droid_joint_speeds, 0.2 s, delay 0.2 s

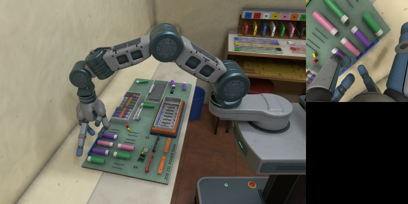R joints 5 -9 48 68 0 64 17, 716 19 56, 0 0 -100, 97 -23 0, 12, tips 0 -16 158, 126 0 136, 0 16 157, -20 0 125. Torso joints 563. Base. Camera 458 687 686, 4 -81 -59, -100 -2 -3

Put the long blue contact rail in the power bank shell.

[0.00, 0.00, 0.01, -0.01, 0.00, 0.00, 0.00, 0.94, 0.000, 0.008, 0.001, 0.000, 0.000, 0.000, 0.000, -0.009, 0.002, 0.000, 0.000, 0.000, 0.000, 0.000, 0.000, 0.00]
